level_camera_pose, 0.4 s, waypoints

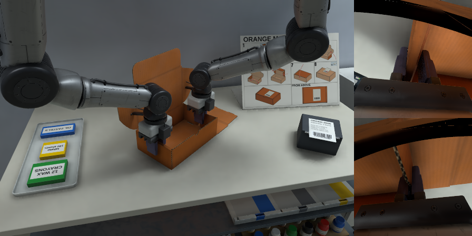R 82 549 843, 0 100 0, 66 0 75, 2. L -69 543 671, -3 100 -2, 66 4 75, 22. Base. Camera 587, 0 54 84, 100 1 0
R521637461500600500566500575002 L483636418497600498566504575022 B500500500

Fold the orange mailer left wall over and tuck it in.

R521637460500600500566500575000 L481636416500600499565501576009
